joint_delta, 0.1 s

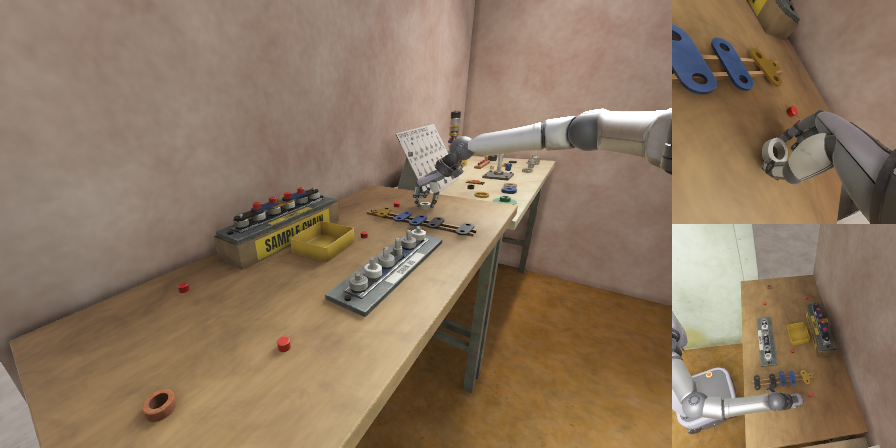R joints 85 80 83 69 -77 -43 -16, 520 -499 14, 0 0 -100, 100 0 0, 17, tips 13 18 104, 13 59 105, 6 37 60, -8 34 54. Torso joints 701. Base. Camera 376 466 340, 41 -83 -38, -91 -42 -6

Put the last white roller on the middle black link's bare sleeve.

R502502500502499498500485t501515497i502486497m500500497r500500498 B500500500
